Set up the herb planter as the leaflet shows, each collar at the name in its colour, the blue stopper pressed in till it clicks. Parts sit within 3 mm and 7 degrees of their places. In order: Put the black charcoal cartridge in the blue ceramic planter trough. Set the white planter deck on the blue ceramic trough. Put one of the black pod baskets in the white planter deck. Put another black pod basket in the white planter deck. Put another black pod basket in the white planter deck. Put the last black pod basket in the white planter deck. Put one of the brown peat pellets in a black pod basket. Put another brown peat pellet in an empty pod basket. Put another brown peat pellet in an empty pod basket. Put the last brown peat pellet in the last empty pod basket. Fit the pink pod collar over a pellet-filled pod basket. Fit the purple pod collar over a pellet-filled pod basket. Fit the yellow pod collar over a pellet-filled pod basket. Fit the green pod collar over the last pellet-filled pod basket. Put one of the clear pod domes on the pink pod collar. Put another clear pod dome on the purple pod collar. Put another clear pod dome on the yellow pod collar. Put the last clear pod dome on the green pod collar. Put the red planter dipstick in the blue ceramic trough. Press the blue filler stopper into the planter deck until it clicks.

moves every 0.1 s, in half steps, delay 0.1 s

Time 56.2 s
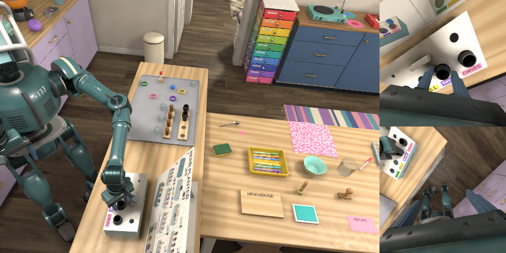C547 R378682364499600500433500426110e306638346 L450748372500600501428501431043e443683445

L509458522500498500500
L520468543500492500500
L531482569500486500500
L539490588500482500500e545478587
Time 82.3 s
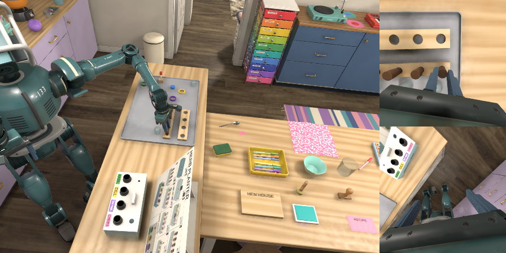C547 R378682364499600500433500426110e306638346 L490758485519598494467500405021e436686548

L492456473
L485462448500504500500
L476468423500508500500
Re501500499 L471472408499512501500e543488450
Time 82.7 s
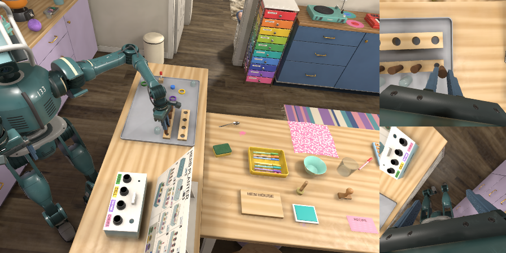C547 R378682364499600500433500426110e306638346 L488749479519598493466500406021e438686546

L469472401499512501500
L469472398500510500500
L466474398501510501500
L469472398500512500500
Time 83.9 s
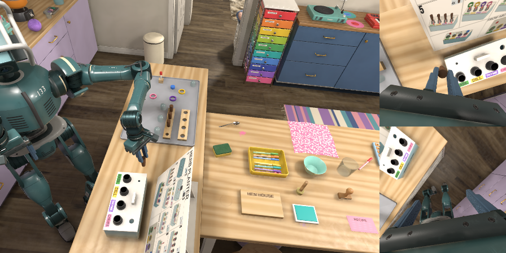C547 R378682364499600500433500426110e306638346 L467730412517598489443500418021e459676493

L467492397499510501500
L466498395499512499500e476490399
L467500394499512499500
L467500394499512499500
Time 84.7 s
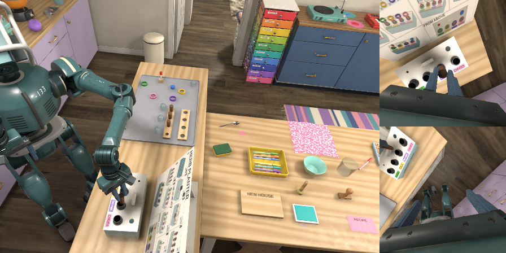C547 R378682364499600500433500426110e306638346 L453728366513598487430500428021e445676449

L488518457
L495516476499502499500
hold
hold
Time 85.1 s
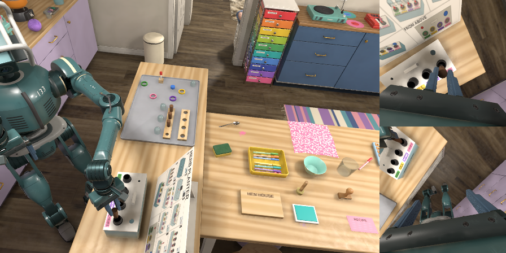C547 R378682364499600500433500426110e306638346 L450732356513598486427500431021e436679438

hold
hold
hold
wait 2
L501504499
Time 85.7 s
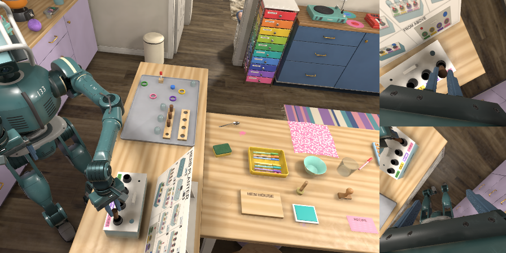C547 R378682364499600500433500426110e306638346 L450732356514598485427500431021e437679439

L504508498
L504510498
L503510500
L500514500
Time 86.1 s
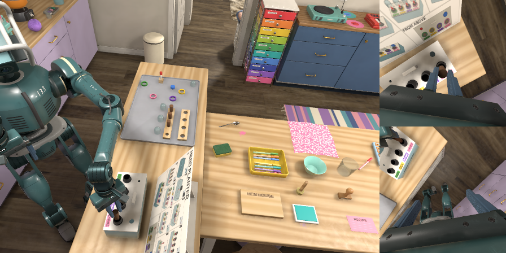C547 R378682364499600500433500426110e306638346 L451733355514598485427500431021e436679438

L500518500
L500526500
L500534500
L500540500
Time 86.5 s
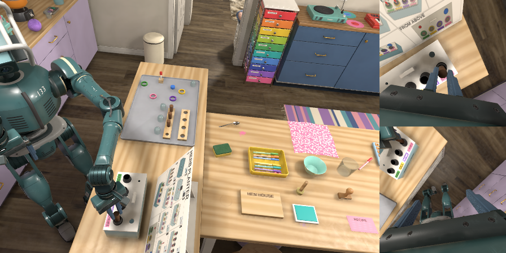C547 R378682364499600500433500426110e306638346 L451738355514598485427500431021e436682438

L499540501
L500530500
L500518500
hold
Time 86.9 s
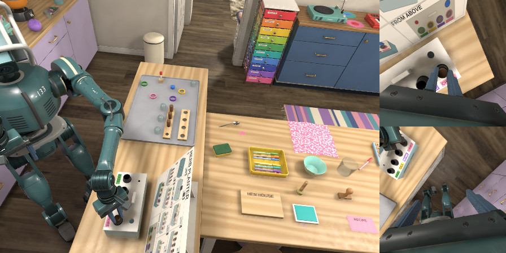C547 R378682364499600500433500426110e306638346 L451746356514598485427500431021e436686438

L499502499
hold
L500500500
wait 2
L500500500500500500514
hold
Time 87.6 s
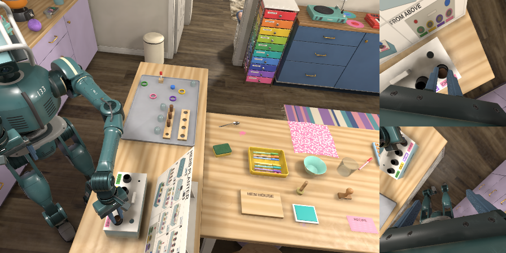C547 R378682364499600500433500426110e306638346 L450746355514598485427500431022e436686438

hold
hold
L502492507
L505476515501498501500
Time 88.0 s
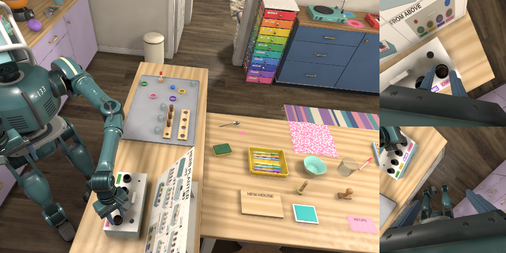C547 R378682364499600500433500426110e306638346 L450746355514598485427500431035e436686438

L510470536501494501500
L517480562501490501500
L525490585503488503500
L530496598503486503500
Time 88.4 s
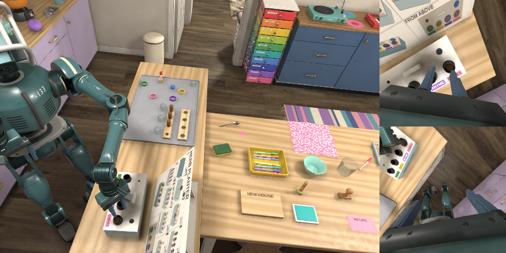C547 R378682364500600500433500426110e306638346 L453741366514598487431500428035e446682450

L528498602503486503500
L528500602504486504500
L530500603504484504500
L530502603504484504500
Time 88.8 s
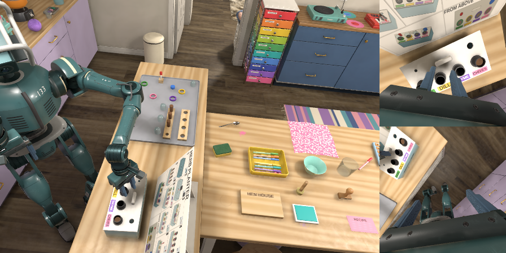C547 R378682364500600500433500426110e306638346 L459741388513599490439500421035e456681471

L529504605504486504500
L527506604504486504500
L528508602503484506500
L528512602503484506500e501498591
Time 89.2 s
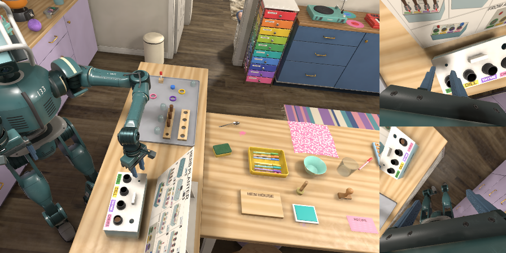C547 R378682364500600500433500426110e306638346 L465741408511599493447500415035e459681486

L527514601503486503500
L528512599503486503500
L530514601503486506500
L528514599502486504500
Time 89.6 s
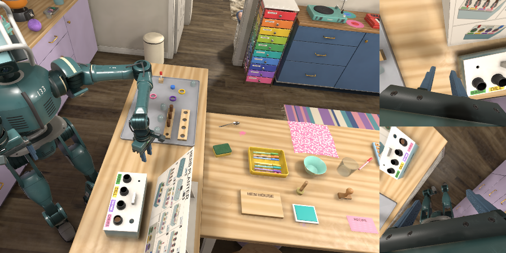C547 R378682364500600500433500426110e306638346 L471744430509599496458500409035e458682507

L527512601503484503500
L527512601503484503500
L528514599502486504500
L528514599502486504500
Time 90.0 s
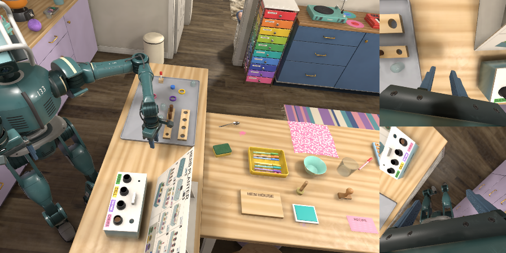C547 R378682364500600500433500426110e306638346 L477747452507600498468500405035e452684525

L528512599502484504500
L528512599502484504500
L528514599502486504500
L527514598502486504500
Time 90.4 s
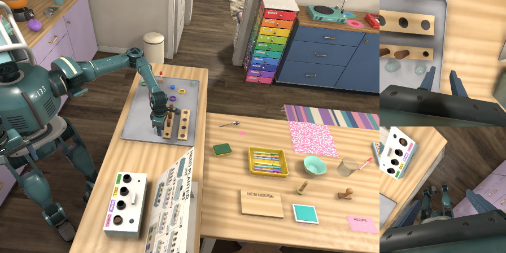C547 R378682364500600500433500426110e306638346 L484750477503600499481500402035e442686542

L525512591502486504500
L523510578500488503500
L518506560501492501500
L513504545501494501500
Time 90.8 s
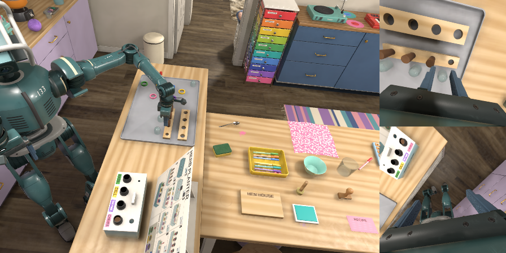C547 R378682364500600500433500426110e306638346 L489753496500600499490499400035e436686549

L508504527
L503502511
hold
hold
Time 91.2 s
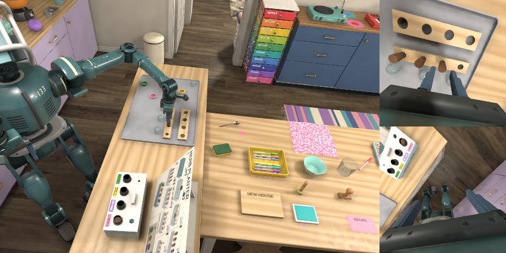C547 R378682364499600500433500426110e306638346 L490753501500600500492500400035e434686550

hold
hold
L500514500500498500500
L500526500
L500526500
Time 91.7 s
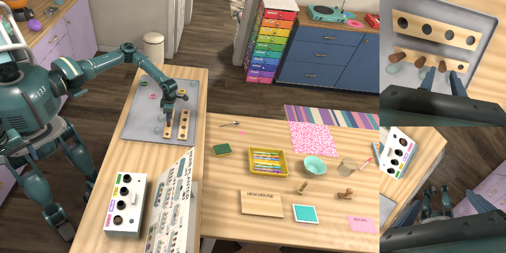C547 R378682364499600500433500426110e306638346 L490755501500600500493500400035e435686549

L500520500501500499500
L500512500
hold
L500500500
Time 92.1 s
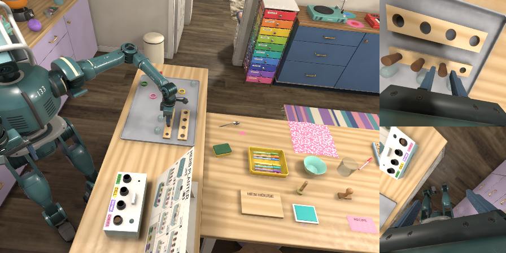C547 R378682364499600500433500426110e306638346 L490759501500600501493501400035e435686549

hold
hold
L500500500500500500484
hold
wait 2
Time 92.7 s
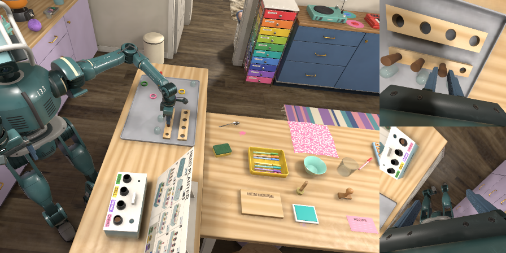C547 R378682364499600500433500426110e306638346 L490759501500600501493501400022e435686549

L500488500
L500470500
L498454490500502500500
L495446473500504500500
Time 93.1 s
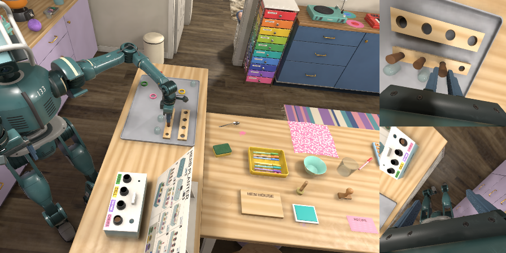C547 R378682364499600500433500426110e306638346 L490753500500600500492500400021e435686549

L491448448500508500500
L485456421500512500500
L479464405500516500500
Re500500500 L476472396499518501500e543488447
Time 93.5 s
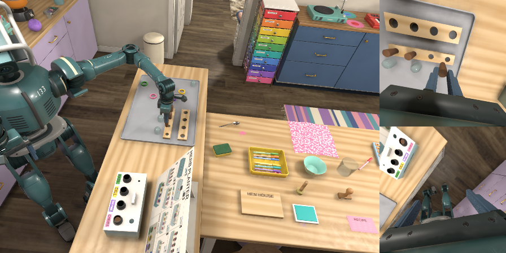C547 R378682364499600500433500426110e306638346 L487743484501600500484500401021e440685543

L474478395500516503500
L473478396500516500500
L469482398500518500500
L467480397500518500500
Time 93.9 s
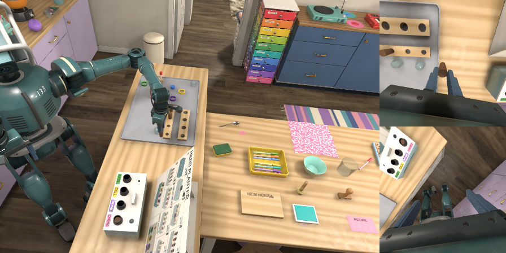C547 R378682364499600500433500426110e306638346 L482739464500600500473500404021e448683533

L467480397499516501500
L466480398499516501500
L466482398500518500500e525480414
L463480398500518500500
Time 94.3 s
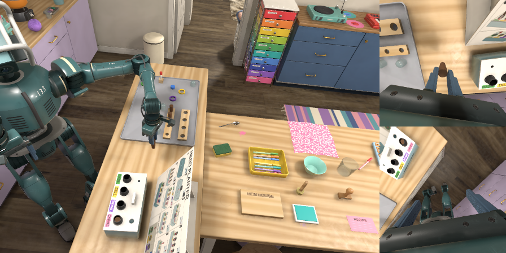C547 R378682364499600500433500426110e306638346 L473734439500600500459500409021e457679511

L463478398500516500500
L463480398499516501500
L463484398499518501500
L462486397500518500500
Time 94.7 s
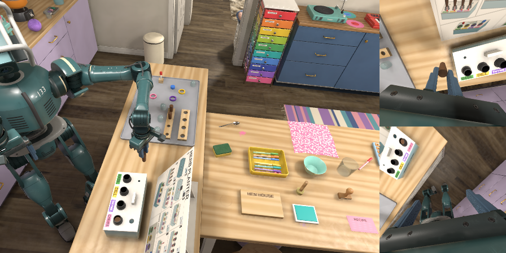C547 R378682364499600500433500426110e306638346 L467730419499600501449500414021e459677496

L462488397499516499500
L462492397499516499500
L463498398500518500500
L463502398499518501500
